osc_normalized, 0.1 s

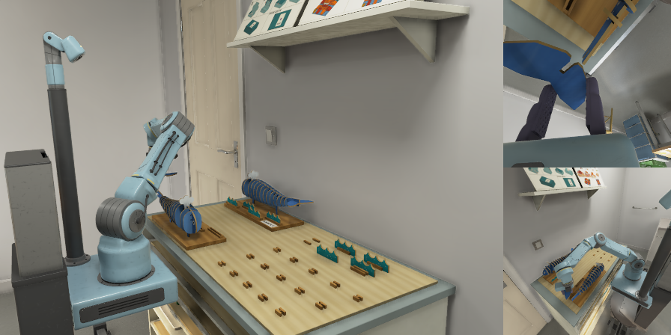R 333 534 1005, 0 -1 -100, -67 -74 1, 40. Base. Camera -175 -1197 1362, 48 85 -19, 87 -50 -2

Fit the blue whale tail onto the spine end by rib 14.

[-0.046, 0.069, -0.084, -0.004, 0.002, 0.116, 0.12, 0.000, 0.000, 0.000]
